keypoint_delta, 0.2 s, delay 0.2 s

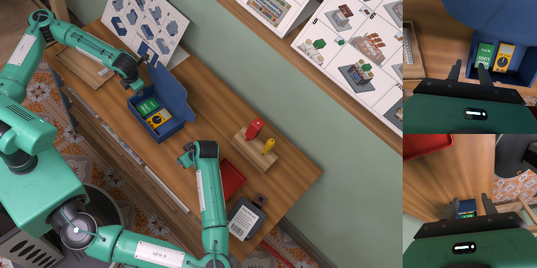R 116 1316 539, -23 94 26, -76 0 -65, 56. L -88 1339 839, 17 97 15, 65 0 -76, 41. Base. Camera 1446, 12 89 43, 99 -13 0

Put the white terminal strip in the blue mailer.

R499500501500499499500499499 L417503580496501505500500496 B500500500
